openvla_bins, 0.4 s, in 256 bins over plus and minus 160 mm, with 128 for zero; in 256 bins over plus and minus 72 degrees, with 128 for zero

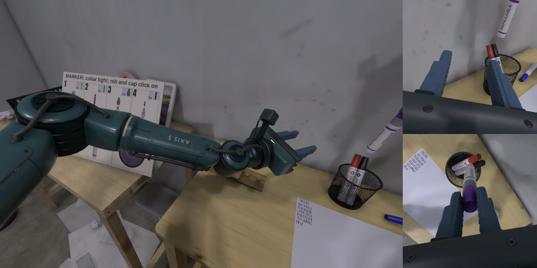R 429 -57 347, 0 74 68, 80 -41 44, 18. L 247 20 422, 91 -14 38, 38 65 -66, 45. Base. Camera 440, 0 -83 -55

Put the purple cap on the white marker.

133 137 129 123 128 128 28 128 128 128 128 128 128 105 128 128 128
